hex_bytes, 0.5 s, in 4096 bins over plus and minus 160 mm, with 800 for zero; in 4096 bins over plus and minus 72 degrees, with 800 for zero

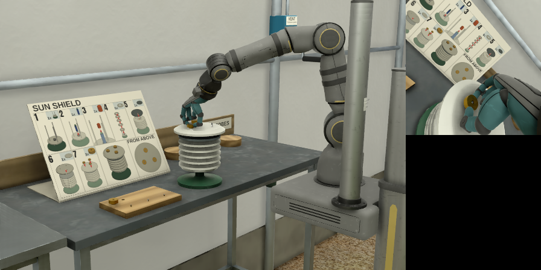R -33 330 1565, 1 100 -1, -67 2 74, 11, tips 14 23 90, 14 55 92, 6 37 55. Base. Camera 1355, 0 22 98, 100 0 0

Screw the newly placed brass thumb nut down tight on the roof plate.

8057D88027F3808DF7DE17F57C28147F485F82B8008017F3800800800
